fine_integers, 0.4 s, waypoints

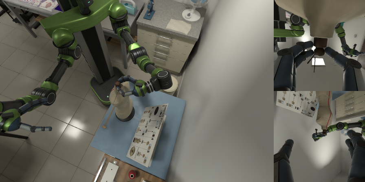R 554 -486 1328, 23 85 -47, -97 22 -9, 126, tips 0 -73 146, 12 72 147, -12 71 147. L 608 -133 1273, -80 -56 -20, 57 -82 0, 26, tips 0 21 143, 12 -23 146, -12 -20 146. Base. Camera 928 -276 1921, -33 27 -91, 62 79 1
55393,-48616,132810,-13849,16372,7285,12610,0,-7293,14559,1151,7242,14659,-1152,7146,14668,60751,-13280,127327,20835,6508,-16930,2560,0,2137,14310,1151,-2269,14595,-1152,-1998,14555,0,0,0

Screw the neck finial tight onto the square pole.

55424,-48627,132796,-13846,16370,7286,12610,0,-7287,14564,1151,7315,14657,-1152,7177,14657,60473,-13184,127181,19090,8899,-15349,2541,0,2087,14331,1152,-2216,14574,-1151,-2108,14553,2,-2,2
